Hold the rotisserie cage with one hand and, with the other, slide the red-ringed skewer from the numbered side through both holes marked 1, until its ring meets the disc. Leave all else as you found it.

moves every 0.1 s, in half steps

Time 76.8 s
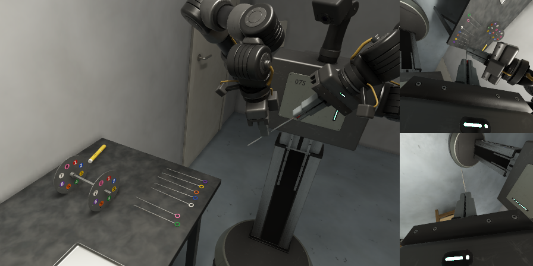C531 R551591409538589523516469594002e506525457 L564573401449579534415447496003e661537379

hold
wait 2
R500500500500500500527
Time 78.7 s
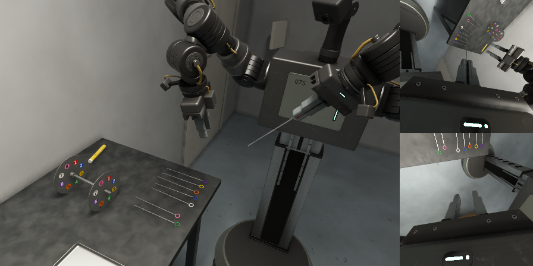C531 R510599417529595514526478594029e492525473 L564573401449579534415447496003e661537379

R394546524493506513500
R392546523493508513500e466520533
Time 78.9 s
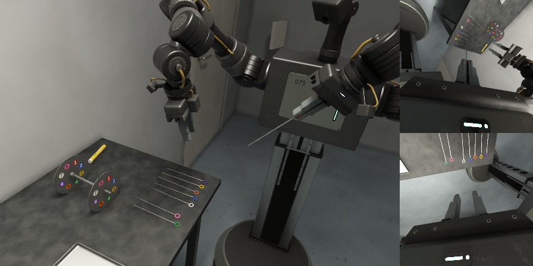C531 R499604420525596511529482594029e488527476 L565573401449579534415447496003e661537379

R395548522493508513500e468520532
R397546522491506514500e467524530
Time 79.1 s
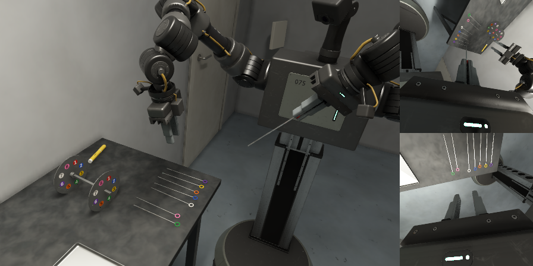C531 R488609422521597508532485593029e485529479 L564573401449579534415447496003e661537379

R395546522493506515500e459540528
R393546521493508515500e459544526
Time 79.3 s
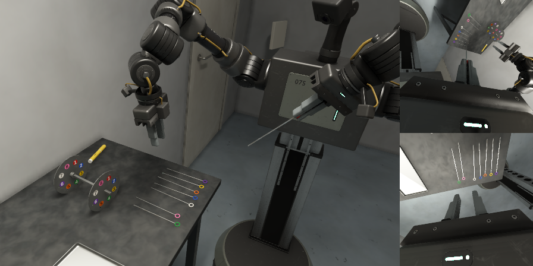C531 R478614424517599504535490593029e481533482 L565573401449579534415447496003e661537379

R393548521493508513500e466540525
R395548522493508513500e466544523
